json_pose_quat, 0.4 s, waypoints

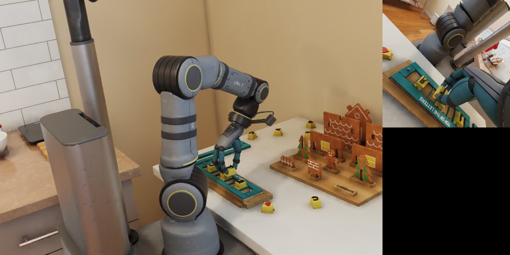R 253 109 65, 0 0 -100, -100 0 0, 17, tips 13 24 104, 18 54 105, 3 54 105. Base. Camera -358 -873 618, 43 83 -35, 86 -50 -12
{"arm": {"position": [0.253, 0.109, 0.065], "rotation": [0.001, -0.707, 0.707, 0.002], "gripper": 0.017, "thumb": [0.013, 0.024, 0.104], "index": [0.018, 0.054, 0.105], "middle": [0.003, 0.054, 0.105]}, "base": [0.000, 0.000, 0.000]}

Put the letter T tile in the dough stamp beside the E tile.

{"arm": {"position": [0.252, 0.109, 0.047], "rotation": [-0.001, -0.713, 0.701, -0.003], "gripper": 0.003, "thumb": [0.015, 0.043, 0.098], "index": [0.017, 0.041, 0.101], "middle": [0.004, 0.048, 0.103]}, "base": [0.000, 0.000, -0.001]}
